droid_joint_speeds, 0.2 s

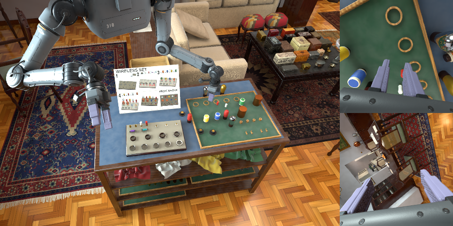R joints 12 52 -24 135 -10 -79 -3, 525 -291 1356, 85 -22 -47, -37 38 -85, 94. L joints -9 -2 41 86 -24 -78 19, 288 457 917, 0 -1 -100, -59 81 -1, 29. Torso joints 727. Base. Camera 1114 -352 2030, -57 34 -75, 50 86 0

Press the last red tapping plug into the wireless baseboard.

[-0.02, -0.02, 0.03, 0.01, -0.01, -0.01, -0.02, 0.00, 0.30, 0.40, 0.04, -0.65, -0.06, 0.18, 0.19, 0.66, -0.003, 0.000, 0.000, 0.00]
